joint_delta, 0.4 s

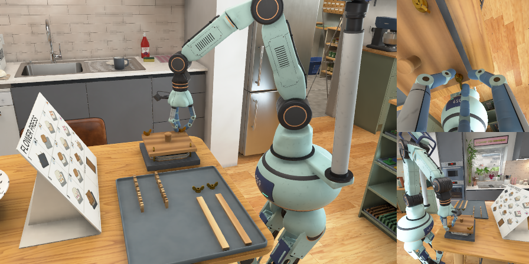R joints 25 9 116 4 49 114, 360 -171 1036, 0 0 -100, -79 -62 0, 27, tips 0 -24 148, 17 10 146, -15 15 146. Torso joints 287. Base. Camera 654 996 1545, -28 -87 -40, -96 29 2

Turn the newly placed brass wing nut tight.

R463468490491540425494t500514495i501500500m490487500 B500500500
